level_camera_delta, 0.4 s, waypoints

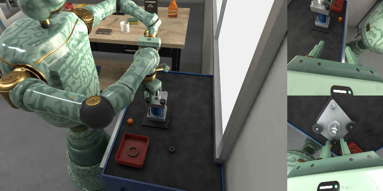R -12 652 626, 0 100 0, 68 0 -74, 30. L -17 643 887, -18 64 -75, -97 -1 22, 70. Base. Camera 795, -4 71 70, 100 5 0

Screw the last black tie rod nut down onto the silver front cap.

R503479494500483500500 L500500500 B500500500
